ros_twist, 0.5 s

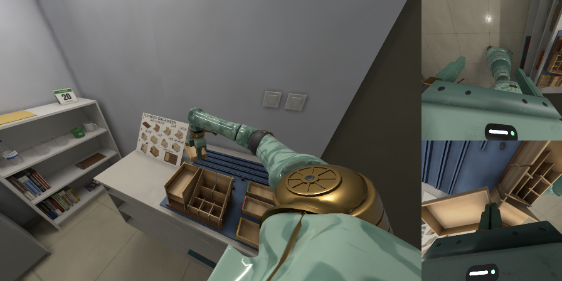R 487 -467 208, -3 1 -100, -87 50 4, 2. L 403 219 461, 0 0 -100, 0 -100 0, 110. Base. Head -51 33. Camera 95 -70 663, 52 -66 -54, -78 -62 0

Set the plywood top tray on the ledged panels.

right_twist: {linear: {x: -0.007, y: 0.161, z: 0.039}, angular: {x: 0.02, y: 0.06, z: -0.73}}
right_gripper: {position: 0.000}
left_twist: {linear: {x: 0.000, y: 0.000, z: 0.000}, angular: {x: 0.00, y: 0.00, z: 0.00}}
left_gripper: {position: 0.110}
cmd_vel: {linear: {x: 0.000, y: 0.000}, angular: {z: 0.000}}
head: {pan: 0.00, tilt: 0.00}
